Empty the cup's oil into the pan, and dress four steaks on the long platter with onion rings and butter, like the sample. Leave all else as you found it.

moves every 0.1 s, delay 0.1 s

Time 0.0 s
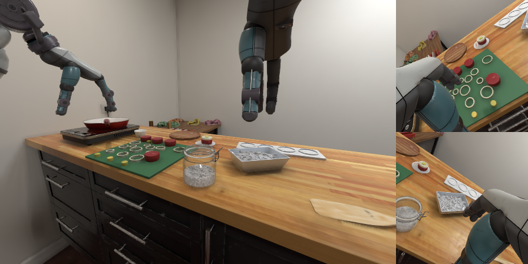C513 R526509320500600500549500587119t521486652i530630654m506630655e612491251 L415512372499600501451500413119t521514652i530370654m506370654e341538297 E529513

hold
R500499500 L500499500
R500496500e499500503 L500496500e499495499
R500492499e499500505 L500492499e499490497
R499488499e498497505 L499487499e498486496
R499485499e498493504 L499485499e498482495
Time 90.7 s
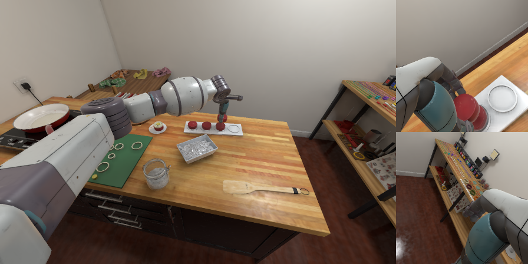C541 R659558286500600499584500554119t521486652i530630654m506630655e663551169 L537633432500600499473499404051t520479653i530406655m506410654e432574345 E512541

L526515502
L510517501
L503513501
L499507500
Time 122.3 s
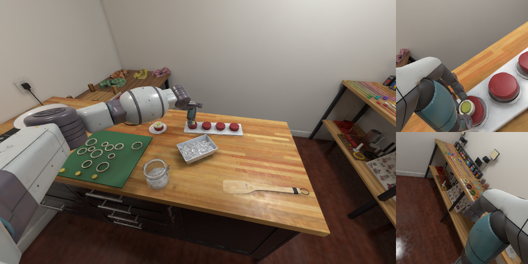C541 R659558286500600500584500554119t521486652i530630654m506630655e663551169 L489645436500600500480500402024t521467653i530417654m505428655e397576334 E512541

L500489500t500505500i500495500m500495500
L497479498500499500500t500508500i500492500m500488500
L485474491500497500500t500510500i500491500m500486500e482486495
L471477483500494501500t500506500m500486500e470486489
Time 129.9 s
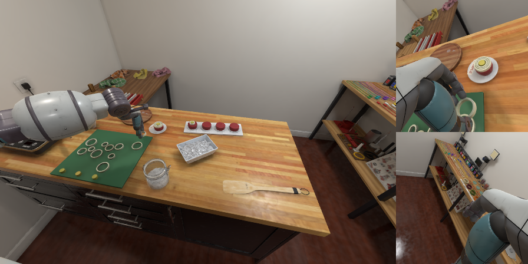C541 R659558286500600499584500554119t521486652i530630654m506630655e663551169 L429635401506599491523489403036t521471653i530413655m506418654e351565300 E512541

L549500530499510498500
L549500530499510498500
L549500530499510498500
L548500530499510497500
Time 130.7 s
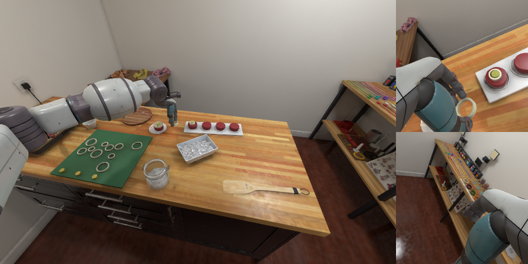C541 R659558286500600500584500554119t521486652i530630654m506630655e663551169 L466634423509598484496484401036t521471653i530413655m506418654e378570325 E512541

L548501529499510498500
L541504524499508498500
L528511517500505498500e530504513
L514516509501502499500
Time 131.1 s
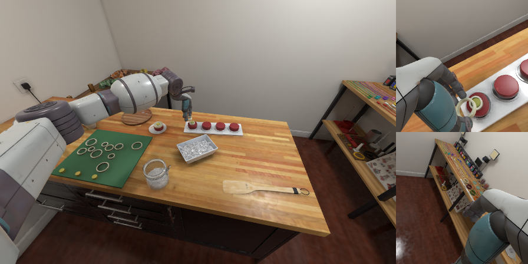C541 R659558286500600499584500554119t521486652i530630654m506630655e663551169 L485635435509598480482482403036t521471653i530413655m506418654e397572335 E512541

L504515503
L499509500501500500500
L498505499
L500501500
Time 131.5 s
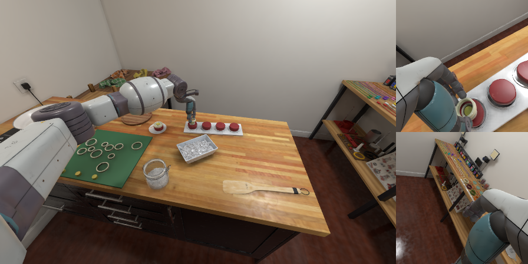C541 R659558286500600500584500554119t521486652i530630654m506630655e663551169 L489640437509598480480482404036t521471653i530413655m506418654e402574337 E512541

hold
hold
hold
hold
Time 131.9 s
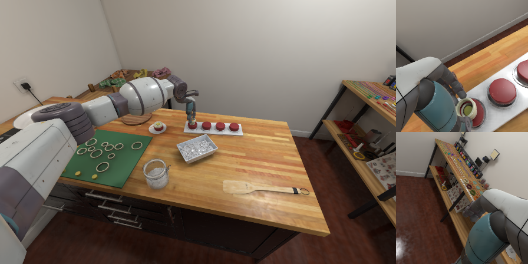C541 R659558286500600500584500554119t521486652i530630654m506630655e663551169 L489641437509598480480482404036t521471653i530413655m506418654e402574337 E512541

L498502501
L497503501
L498504501
L500503500
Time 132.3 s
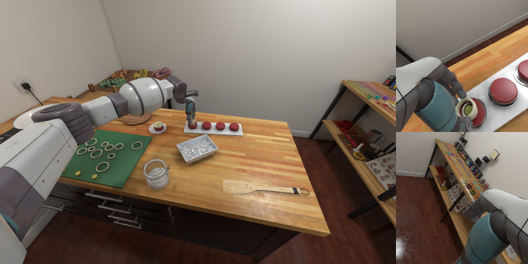C541 R659558286500600500584500554119t521486652i530630654m506630655e663551169 L488641437509598480480482404036t521471653i530413655m506418654e402574337 E512541

L500502499
L500501497
L501500498
L502500499
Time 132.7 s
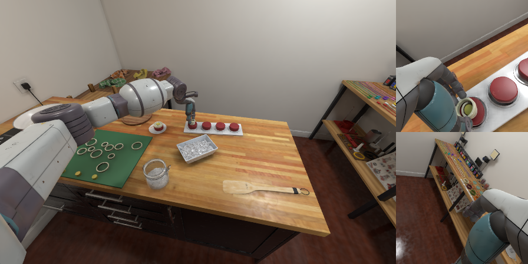C541 R659558286500600500584500554119t521486652i530630654m506630655e663551169 L488642437509598480480483404036t521471653i530413655m506418654e401575336 E512541

L502500499501500500500
L501501497503500501500
L500502496505500503500
L501502496507500504500
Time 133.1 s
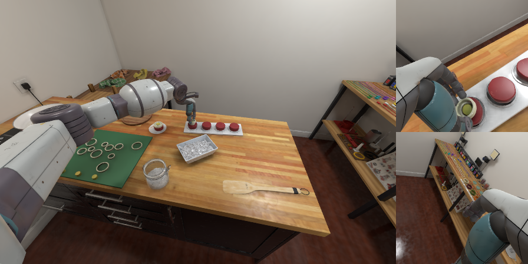C541 R659558286500600500584500554119t521486652i530630654m506630655e663551169 L489642436508598482480484403036t521471653i530413655m506418654e401575336 E512541

L502501497508500504500
L502502497508500503500
L501503498507500503500
L501503498507500503500
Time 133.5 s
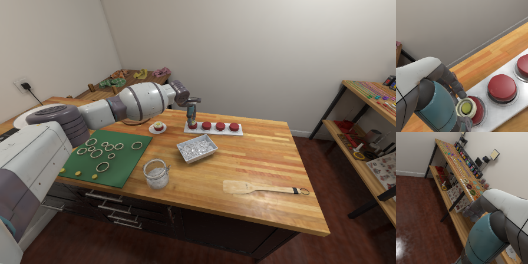C541 R659558286500600500584500554119t521486652i530630654m506630655e663551169 L489643435503600492480493402036t521471653i530413655m506418654e398575335 E512541

L500502499505500502500
L499502501503500501500
L499502502
L500502502
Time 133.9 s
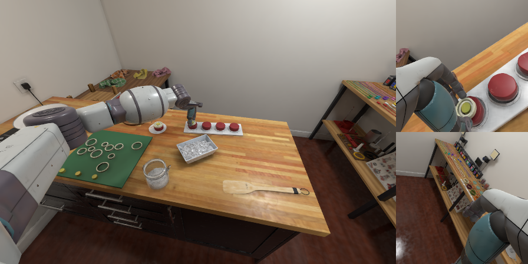C541 R659558286500600500584500554119t521486652i530630654m506630655e663551169 L489644435501600500480500402036t521471653i530413655m506418654e397576334 E512541

hold
hold
hold
L500500500t500499500i500502500m500501500
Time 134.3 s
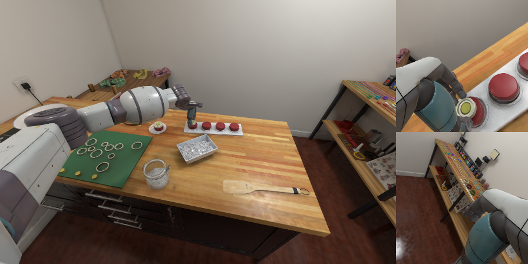C541 R659558286500600500584500554119t521486652i530630654m506630655e663551169 L489644436500600500480500402036t521471653i530413655m506418654e397576334 E512541

L500501500t500501500i500501500m500501500
Li500499500m500499500
hold
Lt500501500i500498500m500498500
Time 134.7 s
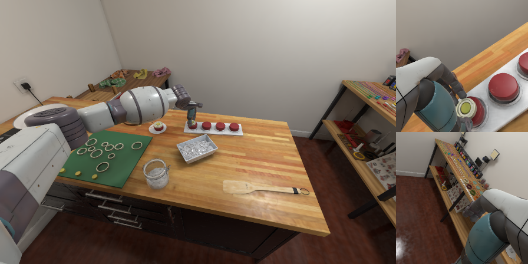C541 R659558286500600500584500554119t521486652i530630654m506630655e663551169 L489645436500600500480500402037t521473653i530413655m506418655e397577334 E512541

L500498500i500498500m500498500
L499489500t500505500i500495500m500494500
L496479499500499500500t500508500i500493500m500488500e495488501
L483474496500496501500t500508500i500493500m500488500e485484496
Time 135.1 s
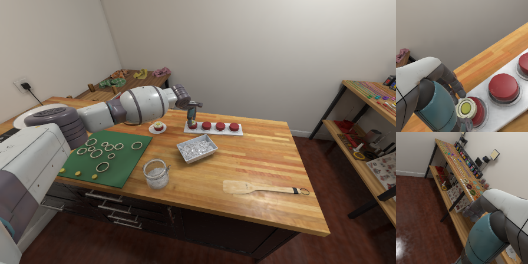C541 R659558286500600500584500554119t521486652i530630654m506630655e663551169 L489643436500600500480500402042t521474653i530410655m506415655e397576334 E512541

L468477491500492501500e475486491
L454486487500488500500t500501501e466492484
L447495486500486500500e464496481
L445499487499486500500t501500500e465497479
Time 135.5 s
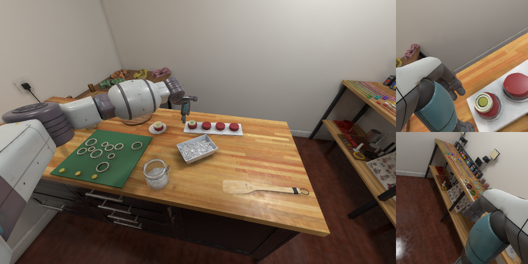C541 R659559286500600499584500554119t521486652i530630654m506630655e663551169 L478635433500600500490500400059t521482653i530403655m506403655e387571331 E512541

L446501486499486500500e467497478
L446501486499486500500e467496477
L446499486500486500500e469495477
L445500486500485501500e471495477
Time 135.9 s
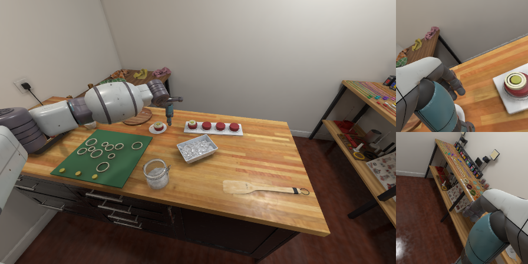C541 R659558286500600500584500554119t521486652i530630654m506630655e663551169 L456635427500600500510500401059t522482653i530403655m506403655e374570322 E512541

L445499486500485501500e472494477
L445501485499486500500e474494477
L445501486499486500500e475494476
L446498486500486500500e477493476
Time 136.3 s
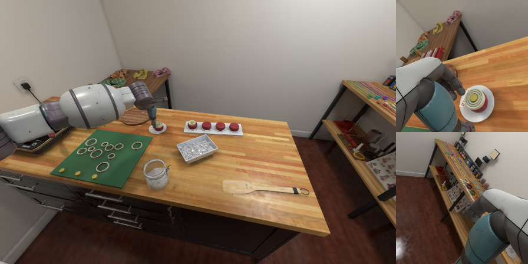C541 R659558286500600500584500554119t521486652i530630654m506630655e663551169 L431635420501600500533500406059t522482653i530403655m506403655e359567309 E512541

L445500486499486501500e478493477
L445502485499486501500e479493477
L445501486500485501500e480493477
L446499486500485500500e482493477
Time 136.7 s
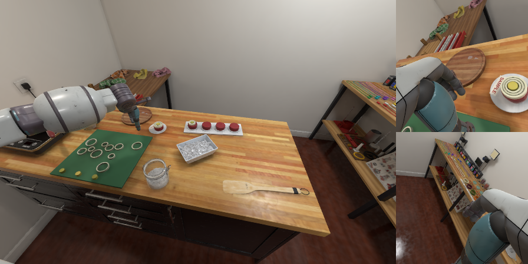C541 R659558286500600500584500554119t521486652i530630654m506630655e663551169 L408634414500600500551500414059t522482653i530403655m506403655e350564299 E512541

L445500485499486500500e483493477
L445500486500486500500e484492478
L446500486500486501500e486492479
L446500486500486501500
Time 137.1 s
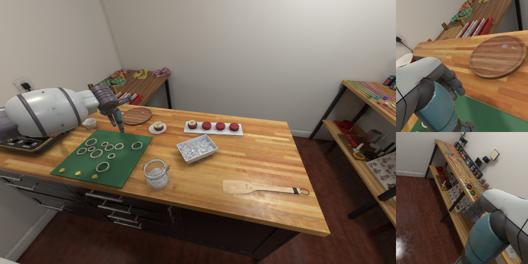C541 R659558286500600500584500554119t521486652i530630654m506630655e663551169 L389634410501600500566500424059t522482653i530403655m506403655e345562292 E512541

L446498486500485500500
L445502485499485500500
L446501486500486500500
L450506487500487501500
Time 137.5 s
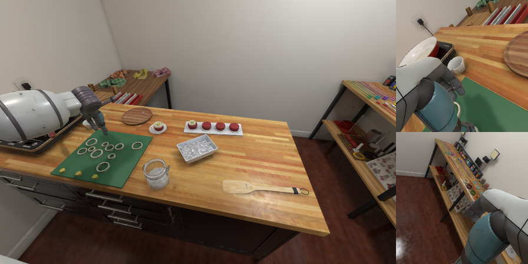C541 R659558286500600500584500554119t521486652i530630654m506630655e663551169 L364635403501600500581500441059t522482653i530403655m506403655e339559282 E512541

L457514488500489501500
L472520493500493501500
L487521497500496500500
L498514500
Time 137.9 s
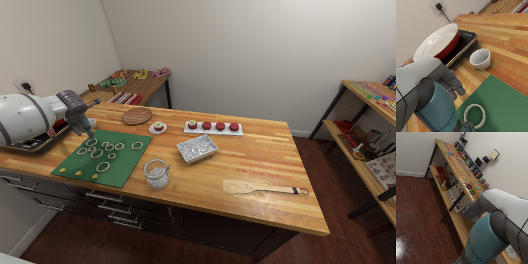C541 R660558286500600500584500554119t521486652i530630654m506630655e663551169 L349639399500600500588500452059t522482653i530403655m506403655e337558279 E512541

L500506500
hold
hold
hold
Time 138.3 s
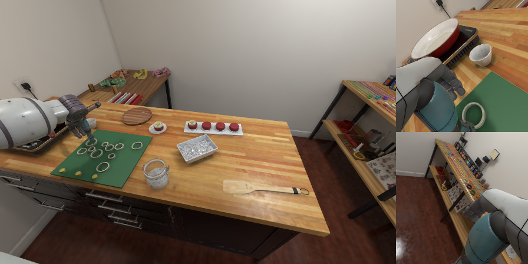C541 R659558286500600500584500554119t521486652i530630654m506630655e663551169 L349643399500600500589500454059t522482653i530403655m506403655e338559279 E512541

L501508500
L502515500
L502520499
L500518500e502502505
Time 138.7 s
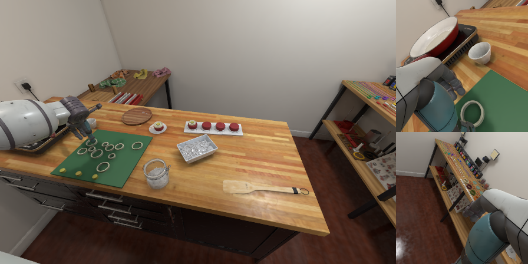C541 R659558286500600500584500554119t521486652i530630654m506630655e663551169 L349646399500600500588500453059t522482653i530403655m506403655e338560280 E512541

L499514499
L500509500500500500500
L500503500
hold
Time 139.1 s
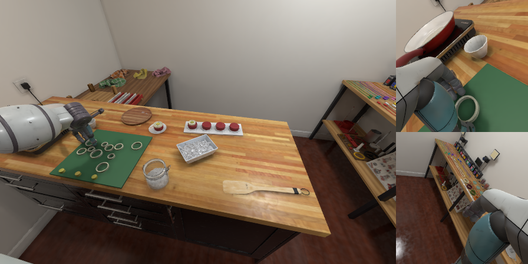C541 R659558286500600500584500554119t521486652i530630654m506630655e663551169 L349651398500600500588500453059t522482653i530403655m506403655e339561281 E512541

hold
Li500500499
hold
Lt500496500i500504500m500504500
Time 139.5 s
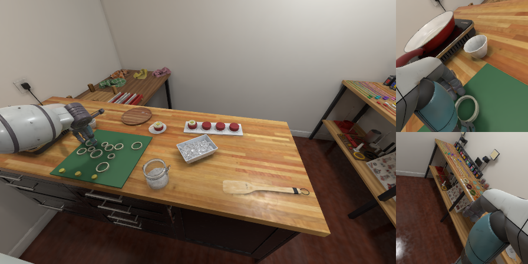C541 R659558286500600500584500554119t521486652i530630654m506630655e663551169 L349652399500600500588500453059t522482653i530403655m506403655e339561281 E512541

L500500500500500501500t500495500i500504500m500505500
Li500504500m500505500
Lt500501500i501500500m500505500
Lt500501500m500505500
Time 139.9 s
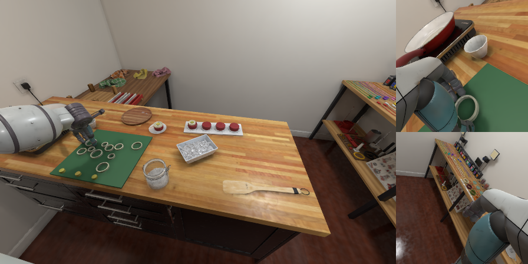C541 R659558286500600500584500554119t521486652i530630654m506630655e663551169 L349652398499600500588501453052t522479653i530406654m506407654e339561281 E512541

Lm500505500
Li499500500m500505500
Lt500499500m500501500
Lt500495500i499503500
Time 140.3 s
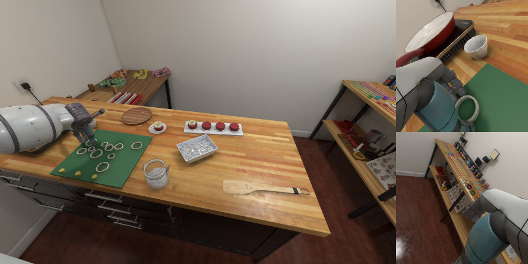C541 R659558286500600500584500554119t521486652i530630654m506630655e663551169 L349652398499600500588501453051t521480653i530405655m506413655e339561281 E512541

Lt500494500
Li500503500m500501500
L500499500t500495499m500503499
L500490500i500504499
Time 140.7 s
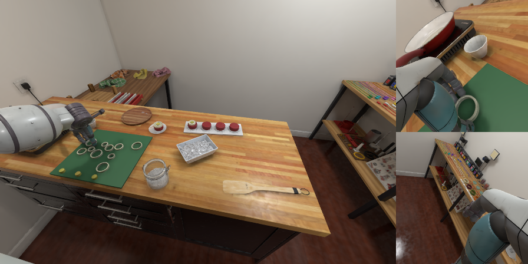C541 R659558286500600500584500554119t521486652i530630654m506630655e663551169 L349652398499600500588501453049t522478653i529406655m506412655e339561281 E512541

L501478500
L507465502500502500500i500503500
L517459504500505499500
L532465509499509498500
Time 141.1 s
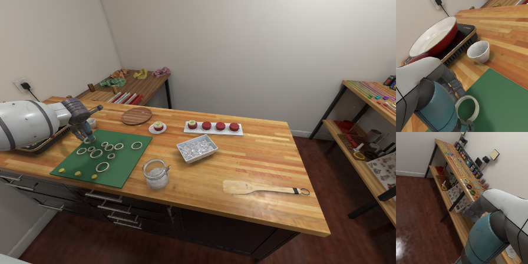C541 R659558286500600500584500554119t521486652i530630654m506630655e663551169 L350644398499600500588501453048t522478653i530407654m506413654e338559280 E512541

L544477513498512498500
L553489516498513498500
L554495516499514498500e511503520
L554497516499514498500
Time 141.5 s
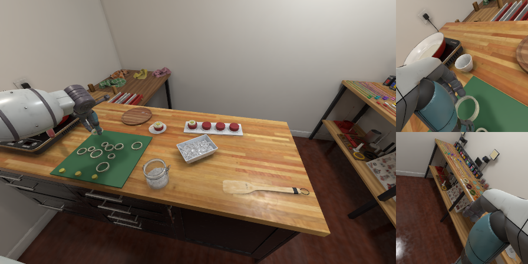C541 R659558286500600500584500554119t521486652i530630654m506630655e663551169 L366633403501600499580498440048t522478653i529407655m506413654e340559284 E512541

L554496516499515497500
L555497515499515497500
L555497515499514497500
L554497516499514498500e517504524
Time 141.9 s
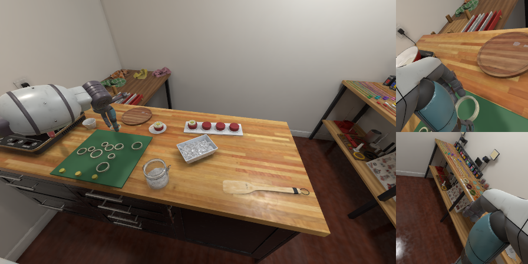C541 R659558286500600499584500554119t521486652i530630654m506630655e663551169 L388632410504600496566495425048t522478653i529407655m506413654e345561292 E512541

L554497516499514498500
L554497516499515497500
L555498515499515497500
L555498515499514497500
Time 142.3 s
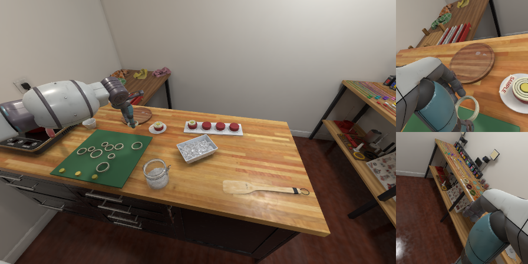C541 R659558286500600499584500554119t521486652i530630654m506630655e663551169 L410631416506600494550492414048t522478653i529407655m506413654e352564302 E512541

L555499515499514498500e525504526
L555500516499514497500e526503526
L554501516499515497500e527504526
L554503515499514497500e529507525
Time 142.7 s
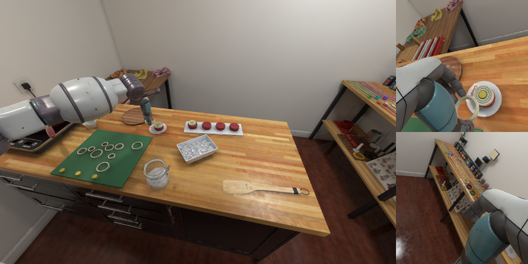C541 R659558286500600500584500554119t521486652i530630654m506630655e663551169 L433630422507599491531489406048t522478653i529407655m506413654e363566313 E512541

L554503515499514498500e531507525
L555502516499514498500e533506524
L555505515499515498500e535507524
L555504515499514497500e536507522
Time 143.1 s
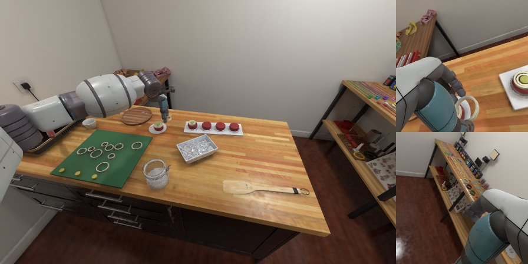C541 R659558286500600499584500554119t521486652i530630654m506630655e663551169 L455631428508599486511486402048t522478653i529407655m506413654e376568324 E512541

L555504516500514497500e538506521
L554506515500514497500e540506520
L551506514499513497500e540506519
L538510510499510498500
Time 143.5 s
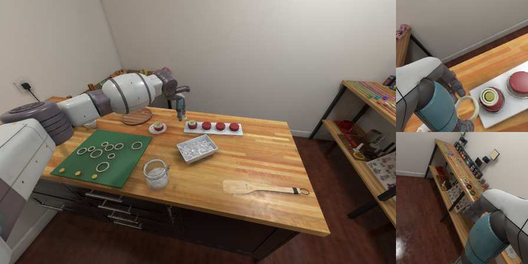C541 R659558286500600500584500554119t521486652i530630654m506630655e663551169 L480634435508598483488484402048t522478653i529407655m506413654e396571335 E512541

L523516506500506499500
L509517503
L502513501501501499500
hold
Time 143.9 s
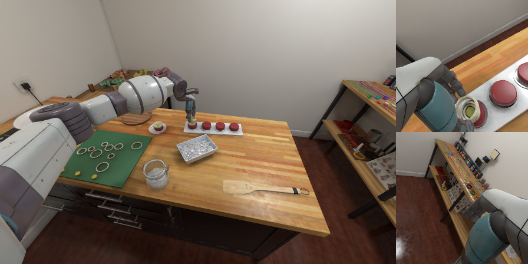C541 R659558286500600499584500554119t521486652i530630654m506630655e663551169 L489639437508598481480483403047t522478653i529407655m506413654e401574337 E512541

L499503500
hold
hold
hold
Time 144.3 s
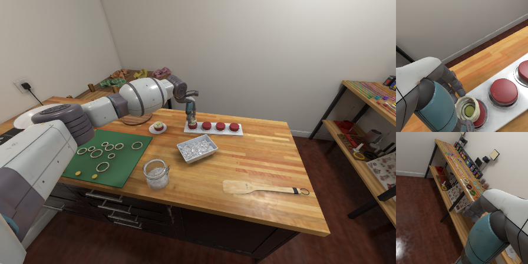C541 R659558286500600500584500554119t521486652i530630654m506630655e663551169 L488641438508598482479484403047t522478653i529407655m506413654e402575337 E512541

hold
hold
L499501501
L498502502
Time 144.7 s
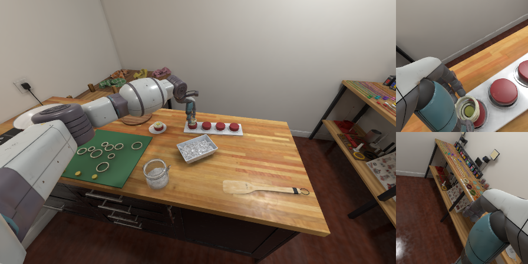C541 R659558286500600500584500554119t521486652i530630654m506630655e663551169 L488641437508598482479484403047t522478653i529407655m506413654e401575336 E512541

L499504502
L500504500
L500503498
L500501497
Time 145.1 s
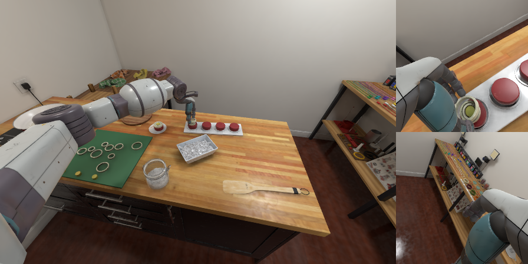C541 R659558286500600500584500554119t521486652i530630654m506630655e663551169 L488642438508598482479484403047t522478653i529407655m506413654e402576336 E512541

L501500498
L502500499
L502501498502500501500
L501501497504500502500
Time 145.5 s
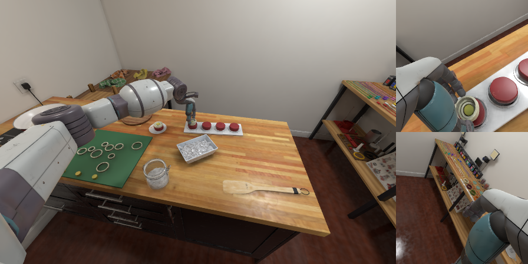C541 R659558286500600500584500554119t521486652i530630654m506630655e663551169 L489642437508598482479484403047t522478653i529407655m506413654e401576336 E512541

L500502497506500503500
L501501497507500503500
L501502496507500503500
L502502496507500503500
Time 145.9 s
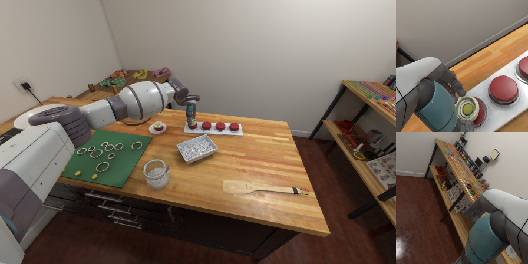C541 R659558286500600500584500554119t521486652i530630654m506630655e663551169 L489643436505599489480490403047t522478653i529407655m506413654e399576335 E512541

L502503497506500503500
L502503498505500503500
L500503500503500502500e498498500
L499502501502500501500
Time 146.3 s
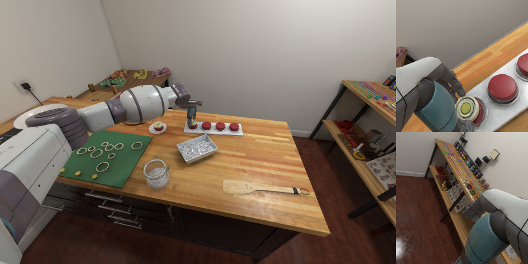C541 R659558286500600500584500554119t521486652i530630654m506630655e663551169 L489644436501600498480498402048t522478653i529407655m506413654e397577334 E512541

L499501502
L499501502
hold
L500500501
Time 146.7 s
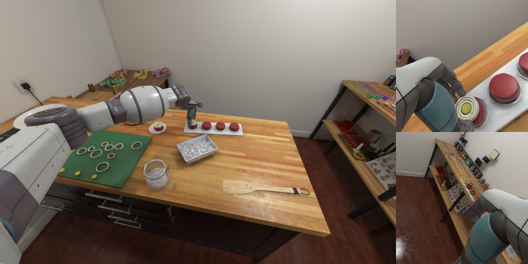C541 R659558286500600500584500554119t521486652i530630654m506630655e663551169 L489644436500600500480500402048t522478653i529407655m506413654e397576334 E512541

hold
hold
hold
L500500499
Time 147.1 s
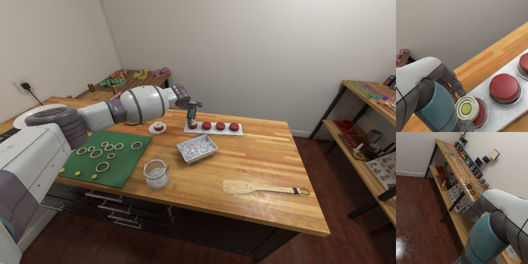C541 R659558286500600500584500554119t521486652i530630654m506630655e663551169 L489644436500600500480500402048t522478653i529407655m506413654e397576334 E512541

L501500498
L502500498
L502500498
hold
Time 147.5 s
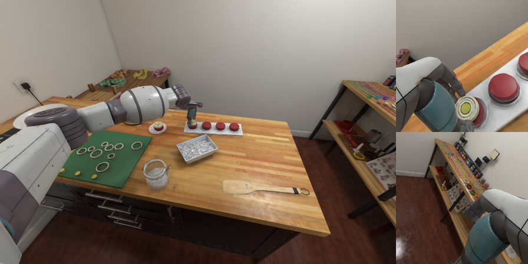C541 R659558286500600500584500554119t521486652i530630654m506630655e663551169 L489644436500600500480500402047t522478653i529407655m506413654e397576334 E512541

hold
hold
Lt499498500i500501500m500501500
L500501500t500501500i500501500m500501500
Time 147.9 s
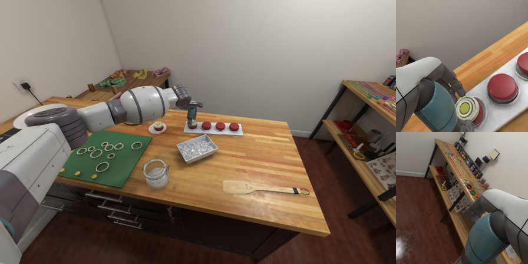C541 R659558286500600500584500554119t521486652i530630654m506630655e663551169 L489644435500600500480500402047t522478653i529407655m506413654e397577334 E512541

Li500499500m500499500
L500501500
Lt500501500i500498500m500498500
L500498500i500498500m500498500
